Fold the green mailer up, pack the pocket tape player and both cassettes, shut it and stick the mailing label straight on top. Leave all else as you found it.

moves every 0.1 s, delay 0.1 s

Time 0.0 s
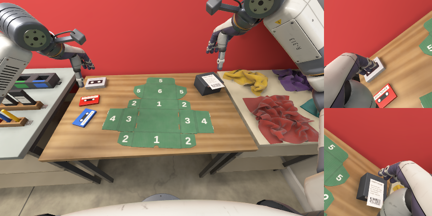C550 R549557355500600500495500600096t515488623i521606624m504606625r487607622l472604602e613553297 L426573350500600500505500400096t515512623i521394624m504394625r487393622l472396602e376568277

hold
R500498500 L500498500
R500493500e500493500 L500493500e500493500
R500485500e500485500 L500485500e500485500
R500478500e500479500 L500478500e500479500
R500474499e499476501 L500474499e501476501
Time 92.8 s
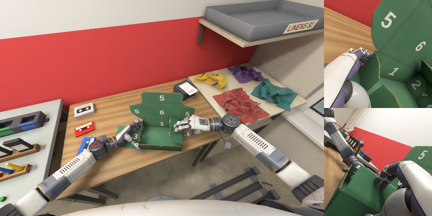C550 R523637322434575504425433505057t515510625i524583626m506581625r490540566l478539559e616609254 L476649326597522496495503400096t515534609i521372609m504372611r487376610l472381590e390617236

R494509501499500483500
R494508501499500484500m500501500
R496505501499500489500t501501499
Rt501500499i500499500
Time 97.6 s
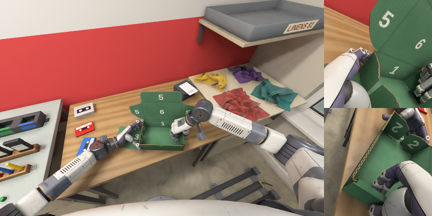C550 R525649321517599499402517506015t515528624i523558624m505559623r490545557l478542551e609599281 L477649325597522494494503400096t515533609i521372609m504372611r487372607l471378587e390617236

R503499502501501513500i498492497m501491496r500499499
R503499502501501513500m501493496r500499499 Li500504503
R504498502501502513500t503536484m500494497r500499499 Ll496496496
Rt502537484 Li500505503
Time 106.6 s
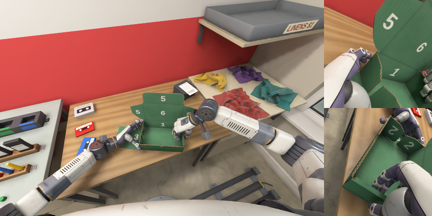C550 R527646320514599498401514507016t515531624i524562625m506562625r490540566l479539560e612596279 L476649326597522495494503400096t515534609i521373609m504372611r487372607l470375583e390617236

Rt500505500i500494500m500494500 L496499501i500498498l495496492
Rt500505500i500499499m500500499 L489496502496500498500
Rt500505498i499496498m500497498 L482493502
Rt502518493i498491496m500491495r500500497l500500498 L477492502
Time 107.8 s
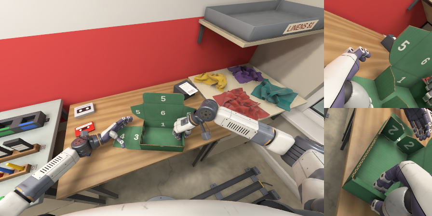C550 R527647321514599498401514507004t514537624i523556625m507556624r490540560l479540554e612597279 L459643327598520494494499400096t515536606i521370607m504369608r487369604l469375583e383611233

hold
hold
Ri496486494r500501498l500501498 Li500501501
Lt501496505i501505506m500503503r500507504l500501501
Lt501489510i502513512m501510509r500537511l501516515
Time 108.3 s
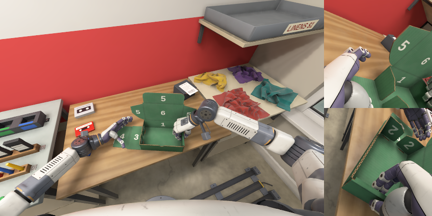C550 R527647321514599498401514507004t515537624i524555625m506556624r490541557l478541552e612597279 L459643327598520494494499400096t515536606i521371607m504369608r487369604l469375583e383611233

Rm499487494r499502499 Lt501481514i502517514m502517513r501578493l506558520
Lt501480512i502516510m502517512r502580463l509581494
Li501513506m501516509r503552452l508567463
Li500508503r501516467l504532460
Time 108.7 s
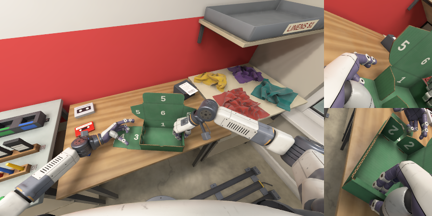C550 R527647321514599498401514507004t515537624i524555625m506556624r490543556l478541551e612597279 L459643327598520494494499400096t516517621i524388622m506386622r489453588l476446595e383611233

Lt499497501i500504502r501502488l501505476
hold
Lt499500500r501500498l501500496
Lr500500499
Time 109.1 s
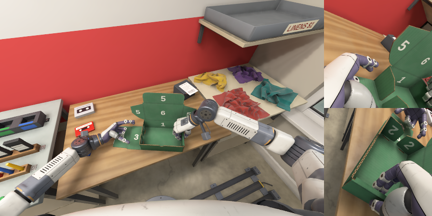C550 R527647321514599498401514507004t515537624i524555625m506556624r490543556l478541551e612597279 L459643327598520494494499400096t515512623i524394624m506394625r490460567l478461561e383611233

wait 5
L499500501501501500500t500497501i500502501m500502500
L494497501506504502500t500483501i500515501m500512500
L488494502512508505500i500511501m500512500
L485492502515510506500t500487500i500511500m500512500
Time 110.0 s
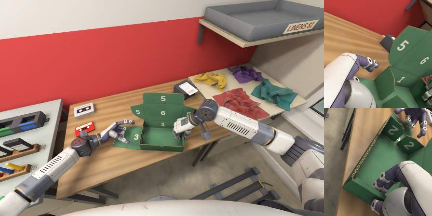C550 R527647321514599498401514507004t515537624i524556625m506556624r490543556l478541551e612597279 L458643327597521493492502400095t515508624i524398626m506397625r490460566l479461560e383611233

L484492501516510506500t500489499i500509499m500512500
L485492500516510506500t500486500i500511500m500512500
L485491501515511506500t500485500i500512500m500512500
L485491502515511506500t500488500i500512500m500512500
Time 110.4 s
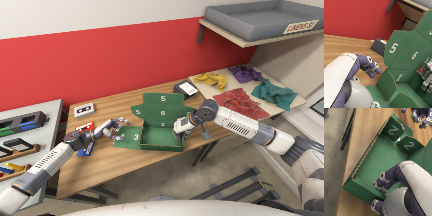C550 R527647321514599498401514507004t515537624i524555625m506556624r490543556l478541551e612597279 L452640327594532485477523405060t515490624i524414625m506414625r490460566l479461560e383610235

L485492501516510506500t500492500i500512500m500512500
L485493500516510506500t500498500i500502500m500502500e497495510
L485494501515510506500t501487497i499506499m500506498r500500498l500499498e496494512
Rt506533483 L486495501515511506500t500499500i500502500m500502500r501500500l500499500
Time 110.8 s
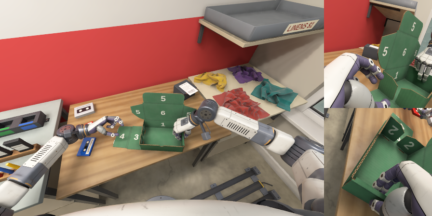C550 R527647321514599498401514507004t515537624i524556625m506556624r490543556l478541551e612597279 L445637326588544481461540417036t515478624i524427625m506427625r490460566l479461560e382609239

L487496501515511506500t501488497i499510498m500509498r500500498l500500499
L487496501515511506500t500505501i500501500m500501501r500500501l500500501
L487498501515510506500t500494499i500503499m500503499r499500500l500500499
L488500501515510506500t499507502i501497501m500498501r500500501l500500501
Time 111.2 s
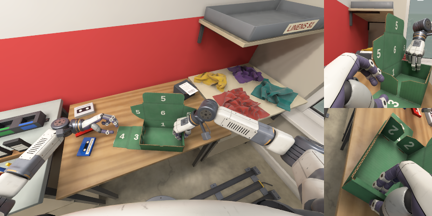C550 R527647321514599498401514507004t515537624i524556625m506556624r490543556l478541551e612597279 L439635326580556479446553435022t516470622i523433624m506432624r490460565l479461559e381607244

L489501501515510505500r500500501
L489503501516510506500m500498501
R501506500500500500500 L489505501516510506500
R503506500500500503500 L489506501515511506500
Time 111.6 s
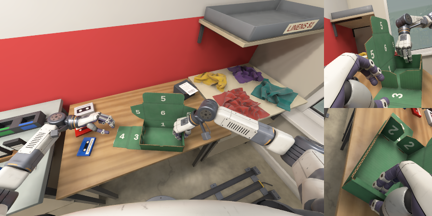C550 R527647321514599498401514507004t515537624i524556625m506556624r490543556l478541551e612597279 L434635326572567482433560456030t515476624i524430625m506430625r490460566l478461560e382606248

R505506500500500507500 L490506501515511506500
R506506500500500509500 L491506500515510506500
R507507500500500509500 L492508500515510506500e499495507
R508507500500500509500i496484493 L492512500515511506500
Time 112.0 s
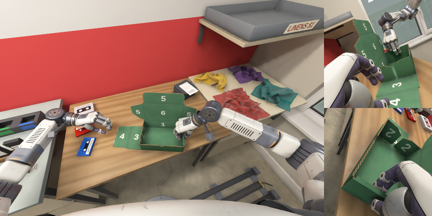C550 R527647320505600499400505507003t515538623i524556625m506557625r490543556l478541551e615596275 L429638326564576488423561480031t515476624i524430625m506430625r490460566l478461560e382605252

R509507500500500509500 L493517501515510506500
R508507500500500510500 L499527501510506504500
R508507500500500509500t505530485i498482492 L504534500504503502500
R506507500500500505500 L504525500501501501500
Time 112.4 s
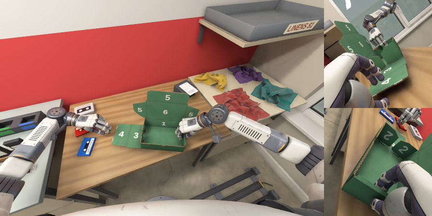C550 R529647320491600500401491506003t515539623i522557625m506557625r490543556l478541551e619596270 L427645327557582496418557502031t515476624i524430625m506430625r490460566l478461560e384605255

hold
L500501501
hold
hold
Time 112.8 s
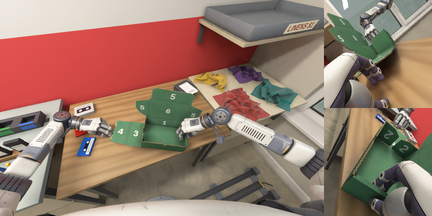C550 R530647321486599500401486507003t515539623i526557625m507557625r490543556l478541551e621596268 L428652327556583496418556504031t515476624i524430625m506430625r490460566l478461560e386607256

L512499500t500512500i500488500m500488500
L524498499t500513500i500487500m500487500
L530498499
L530498499500500499500m500493500
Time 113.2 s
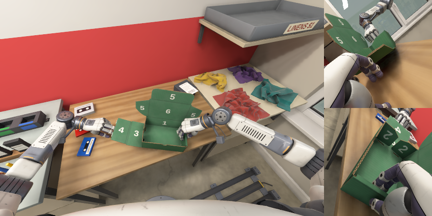C550 R530647321486599500401486507003t516539623i526557625m507557625r490543556l478541551e621596268 L433651326556583496418556504051t515486624i524419625m506420625r490460566l478461560e387608255

R499506499499500496500 L527498499499500494500t501503500m500496500e507507499
R496506500499500492500 L523496499499500488500e509509501
R493506500499499490500 L519494500499500485500t500501500
R493506500499499490500t505532484i495485494 L518493500499500484500
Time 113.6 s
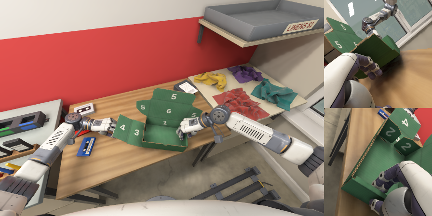C550 R529647321493600500401493507003t515537623i526555625m507556625r490543556l478541551e619595269 L444649326565576495424565503058t515490624i524417625m506416625r490460566l478461560e389611254

R493506500499500490500 L521490500499500486500
R493506500499500489500 L523488500499500490500
R493506499499500489500m499488494 L524485499500500494500m501500500
R493506500499500490500 L523482499
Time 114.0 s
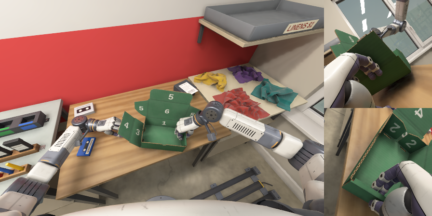C550 R528647321507600499400507507004t515536624i525554625m506555624r490543556l478541551e616596275 L453644325577563495437577502058t515490624i524417625m506416625r490460566l478461560e394616254

L523480500
L524480500
L526484499500500501500
L528489499500500503500m499499501e501500502
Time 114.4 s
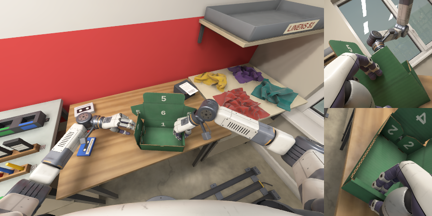C550 R527647321514599499401514507004t515536624i525555625m507555624r490543556l478541551e613597279 L463636325578563495438578503057t515490624i524418625m507417625r490460566l478461560e396617253

R500506499t506534483m498489495 L529498499500500506500m499500500e502499504
L528504499500500509500e502499505
L524509499501500512500m500499500
L518511500501500515500
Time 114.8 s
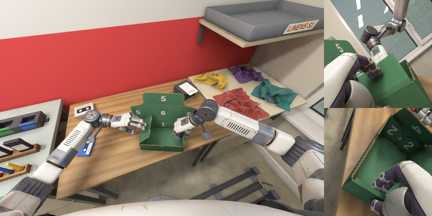C550 R527647321514599499401514507004t515536624i525555625m505555624r490543556l478541551e613597279 L474636324571570495430571503056t515490624i524418625m506419625r490460566l478461560e397617255

L512511500501500516500
L508509500501500517500m500498501
L506508500501500517500m500498501
L505508501501500515500
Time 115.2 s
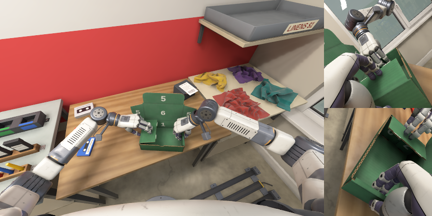C550 R527647321514599499401514507004t515536624i525555625m505555625r490543556l478541551e613597279 L478640323553584496416554504057t515490624i524417625m506417625r490460566l478461560e395615258

L504506501500500509500
L502502501500500504500
hold
hold
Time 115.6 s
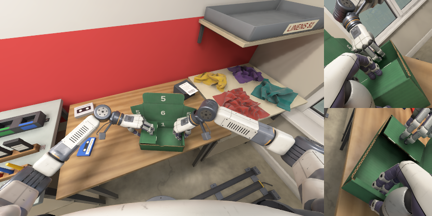C550 R527647321513599499401513507004t515536624i525555625m505555625r490543556l478541551e613597279 L479642324543590497410544505058t515490624i524417625m506416625r490460566l478461560e394613261

Lm500501500
L499502501500499501500t500489500i500511500m500511500
L498504500500499503500t500488500i500512500m500512500
L497506500500500505500t500493500m500501500
L497506500500500505500t501496499i499498500m500499499r500500499l501500499
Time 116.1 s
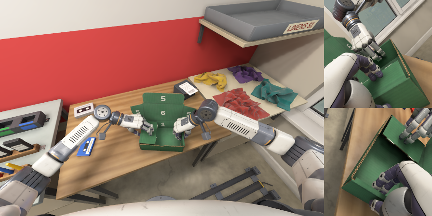C550 R527647321513599499401513507004t515536624i525555625m505555625r490543556l478541551e613597279 L478642324542591497409542504046t515484625i524425625m506422626r490460566l478461560e394612261

Rt506534482i495485493m500490495 L498506500500499507500t501497499m500498499r500500498l501500498
L499507500500499511500t501493499i499503499m500506499
L501507500500500514500r500500498l500500498
L502507501500500516500
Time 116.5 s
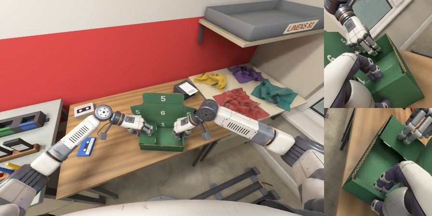C550 R527647321513599499401513507004t514537623i522555625m505556625r490543556l478541551e613597279 L477644323532595498405532503041t515479624i523424625m506422625r490460565l479461558e393611262

L503508501501500516500t500497500i500504500m500504500r500499499
L502509501501500516500t500497500
L502511501501500516500t500496500i500503500m500502500
Rt506533483m500489495 L502512501501501516500i500504500m500502500
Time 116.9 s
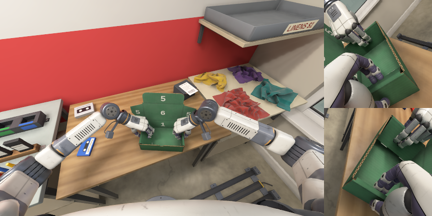C550 R527647321513599499401513507004t514537623i522556625m505556625r490543556l478541551e613597279 L477647323511599499401511503033t516476624i523428625m506427625r490459563l479461557e394608268

L501512501500500514500t500496500m500503500
L500514500500500511500t500496499i500504500r500500501
L499513500500500508500t500494499m500504500
L498511501499500504500t500492498i500504499m500504499r500501501l500499499
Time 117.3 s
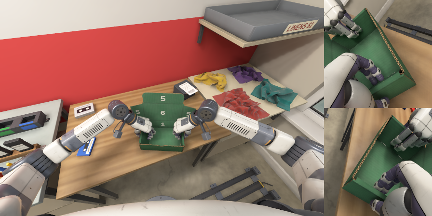C550 R526647321513599499401513507004t514537623i521556625m505556625r490543556l478541551e612597279 L477650324491600501400491504029t515475624i523431625m506430625r490458560l479461557e397607274

L497508501t500491498i500503500m500504499r500501500l500499498
Lr500500498
Lt500494499i500500501m500501500r500500498l501499498
Lt500496499i500499500m500499500l501499498
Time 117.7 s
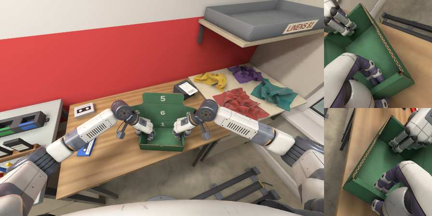C550 R526647321513599499401513507004t514537623i521556625m505556625r490543556l478541551e612597279 L477652324486599501401486504025t515474624i523434625m506433624r490457559l478460555e399607275

Lt500497500m500498501r500501500
Lt500498500i500499500m500498501r500502501
Lt501499500m500498501r500502503l500501501
Ll500501502
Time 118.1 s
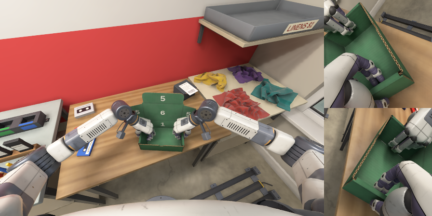C550 R526647321513599499401513507004t514537623i521556625m505556625r490543556l478541551e612597279 L477652324486599501401486504028t515475624i523433625m506432625r490457558l479459554e399607275

Lr500502504l500501503
Lt500499500r500502504
L497502500499499500500t501490498i500503500m500503499
L495498501499499502500t502478494i499508498m500509497r500501502l501500500
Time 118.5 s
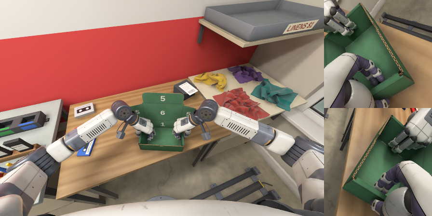C550 R526647321513599499401513507004t514537623i521556625m505556625r490543556l478541551e612597279 L477652324487599501401487504029t515476624i523432625m506431625r490458560l478460556e399607275

L494495501499500503500t503475492i499510497m499510496r500500499l501500498
L494492502500500504500t503475492i499511497m499510497
L495492502500499503500t503475491i499511497r500500498l500500498
Lt503474491m500511497r500500498l500500498
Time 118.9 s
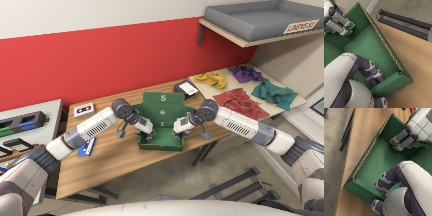C550 R526647321513599499401513507004t514538623i521556625m505557625r490543556l478541551e612597279 L476650323481598501402481505022t516471624i523435625m506434624r490457561l479460555e399606276

Lt502477492m500510497r500500498l500499498
Lt502482494i499508498m500508497r500500498l500499498
Lt501487496i499506499m500505498l500499498
Lt501486496m500506498
Rt505532484m500488495 Lt502476491i498512496m499511496
Lt503469486i498516494m499515494
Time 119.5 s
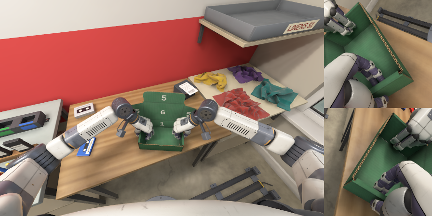C550 R526647321513599499401513507004t514538623i521556625m505557625r490543556l478541551e612597279 L476649323480598501402480504022t516471624i523434625m507433625r490455560l478459552e399605277

Lt504468486i498516494l500499500
Lt504467486i498517495m499516494
Lr500501499
Lt504467486i499514496l500500499
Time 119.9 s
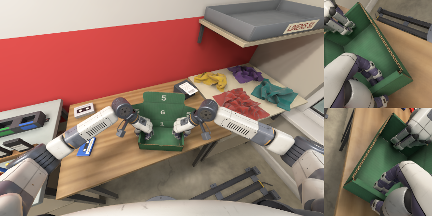C550 R526647321513599499401513507004t513538623i521556625m505557625r490543556l478541551e612597279 L475649323480598501402480505017t516470624i523437624m506437624r490455559l478458551e399605277

L498499502499499495500
L497499502499499490500t503467485m500510496
L496499502499499488500
L496498502499498487500t504466484i498509496m500507497
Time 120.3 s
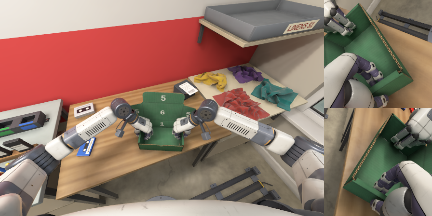C550 R526647321512599499401512507004t513538623i521556625m505557625r490543556l478541551e612597279 L475650323484599500401484505014t516470624i524441624m506441623r490454559l478458551e398606275

L496497503499498487500m500505497r500501499
L495497503499498487500t503466484i498507497m500504498
Ri499482492m500486494 L495497503499497490500t504464484r500501499
Lt504463482m500502499r500502499
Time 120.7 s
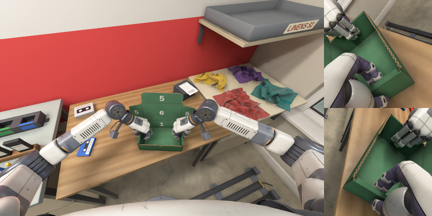C550 R526647321512599499401512507004t513539623i522557625m505558625r490543556l478541551e612597279 L475650323497600500400497507013t516472625i523443623m506444622r489453561l478458551e395607271

Lr500502499
Ri495485493m499485493 Li500505498m500502499
hold
L498498503499497499500t501481494i500503499m500501500r500501499
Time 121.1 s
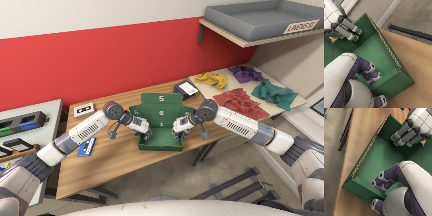C550 R526647321512599499401512507004t515539623i527557625m507558625r490543556l478541551e612597279 L475650323499600500400499506012t516471624i522443623m506443622r489452563l478458551e395607270

L498498503499497505500t500501500i499500500m500501500r500501500
Ri495483493 L498498502499497510500t500503500i499498500m500498500r500501500
L498498501499497513500t500505500i499498500m500498500r500501500
R504506498499500498500 L498499500500498511500t500504500m500499499r500500499
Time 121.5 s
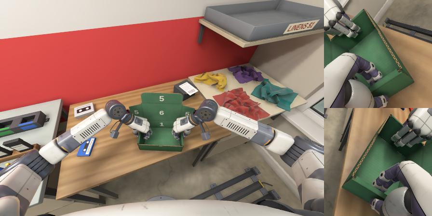C550 R526647321512599499401513507004t515539623i525557625m508558625r490543556l478541551e612597279 L475649323491600500401491505016t516471624i522440624m506440623r489452563l478458551e396606272

L498499501500499506500i500501499r500499500
L499500501i500503499
Lm500504498
Li500504498
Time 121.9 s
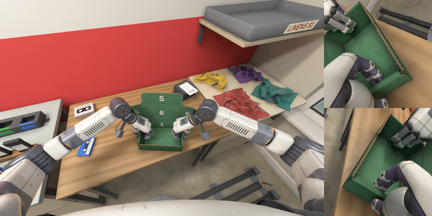C550 R526647321513599499401513507004t515539623i524557625m508558625r490543556l478541551e612597279 L474649323480598500402480503023t515475624i522436624m506436623r489451563l478458551e398605276

Lt500495501i501497501m500497502r501508503l501503509
Lt500495500i501496501
Rt505530485m497484493 Lt500495500i501496501
Lt500494500
Lm500499500r500502500
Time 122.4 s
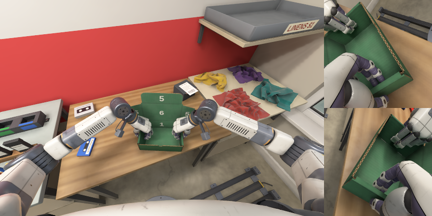C550 R526647321513599499401513507004t515539623i524557625m507558625r490543556l478541551e612597279 L474649323480598501402480503022t515470624i524433625m507433625r490458566l479461559e398605276

Rm500485493 Lt499498500i500499500
Lt501489496i499505499m499507498r500501499l500499499
Lt502476490i498512497m499513495r500500497l500500498
Lt504467484i498517495m499518493l501500497
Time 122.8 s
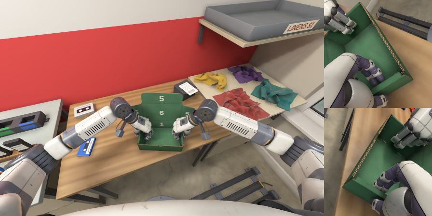C550 R526647321513599499401513507004t515539623i524557625m507558625r490543556l478541551e612597279 L474649323480598501402480503020t515468625i524432625m506433625r490459566l479461559e398605276

Rm497484493 Li499512496m500513494r500500497l501499497
Lt504468485i499511497m500513495r500500497l501499497
Lr500500498
Rm502486494 Lr500500498l500500498
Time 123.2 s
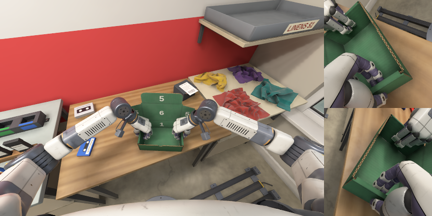C550 R526647321513599499401513507004t514539623i523557625m504558625r490543556l478541551e612597279 L474649323479598501402479504010t516465623i523439624m506439623r489456563l479460556e398605276

L498501501499498495500r500499498l500500498
L497501501499498490500
Rm499485493 L497501501499499488500l500499498
Rm498484492 L497501501499499488500r500501499l500499498e489501487
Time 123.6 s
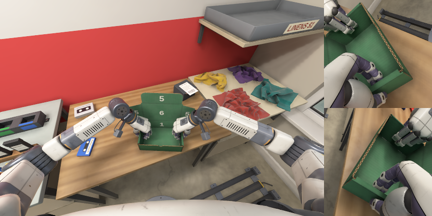C550 R526647321513599499401513507004t515539623i524557625m507558625r490543556l478541551e612597279 L474649323484599500401484503009t516464623i523440624m507440624r489453561l479460553e396605274

L496502501499498488500t503469485i499507497m499509496
L496503501499498487500t503468484m499507496r500501499l500499499
L495503501498498487500
L494504502498498488500t503468484i499504498m499505497l500499499
